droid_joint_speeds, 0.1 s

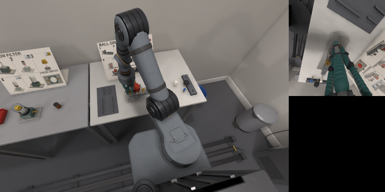R joints -12 -10 35 125 -6 23 -143, 498 143 116, 0 0 -100, 36 93 0, 23. Torso joints 825. Camera 6 153 844, 51 -12 -85, -23 -97 0

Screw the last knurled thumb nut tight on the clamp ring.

[0.00, 0.00, 0.06, 0.01, 0.03, -0.08, 0.02, 0.89, 0.000]
